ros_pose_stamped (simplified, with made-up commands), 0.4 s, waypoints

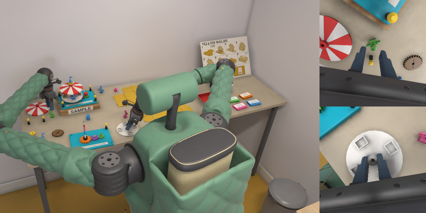R 583 -114 22, 23 35 -91, 83 -55 0, 20. L 905 222 79, 0 0 -100, -99 -16 0, 30. Camera -625 568 1155, 65 -49 -58, -56 -83 6
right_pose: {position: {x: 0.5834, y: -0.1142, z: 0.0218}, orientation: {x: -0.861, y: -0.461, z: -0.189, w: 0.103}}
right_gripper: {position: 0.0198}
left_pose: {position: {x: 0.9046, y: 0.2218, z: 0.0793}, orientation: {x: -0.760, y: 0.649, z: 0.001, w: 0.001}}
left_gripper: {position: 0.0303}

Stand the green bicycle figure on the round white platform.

right_pose: {position: {x: 0.5836, y: -0.1144, z: 0.0324}, orientation: {x: -0.861, y: -0.461, z: -0.189, w: 0.103}}
right_gripper: {position: 0.0008}
left_pose: {position: {x: 0.9045, y: 0.2217, z: 0.0794}, orientation: {x: -0.757, y: 0.653, z: 0.000, w: 0.001}}
